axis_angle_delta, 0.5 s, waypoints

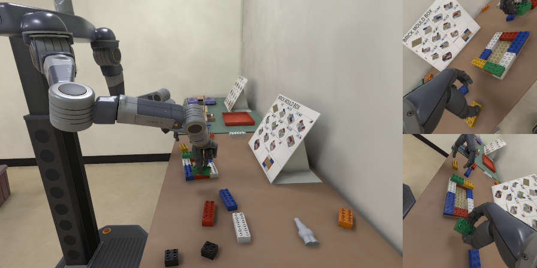R 527 -212 86, 0 0 -100, 25 97 0, 27, tips 15 25 124, 23 67 125, 6 66 125, -10 43 56, -22 42 51. L 438 110 76, 0 -1 -100, -96 28 0, 58, tips 15 -10 124, 24 -83 125, 6 -84 125, -10 -40 66, -22 -39 60. Base. Camera 553 -962 465, -3 95 -32, 100 2 -3

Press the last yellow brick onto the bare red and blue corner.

right position: 2.4 6.7 -0.8; rotation: 0.00 0.00 1.00 20.7; gripper: 1.2; thumb: 0.1 1.5 -0.4; index: -0.1 -0.7 -0.2; middle: 0.0 -0.8 -0.3; ring: 0.0 0.0 0.0; little: 0.1 0.0 0.0
left position: -1.0 3.6 -0.4; rotation: 0.03 0.00 1.00 22.1; gripper: 5.9; thumb: 0.0 0.0 0.0; index: 0.0 0.1 0.0; middle: 0.0 0.0 0.0; ring: 0.0 0.0 0.0; little: 0.0 0.0 0.0
base: 0.0 0.0 0.0
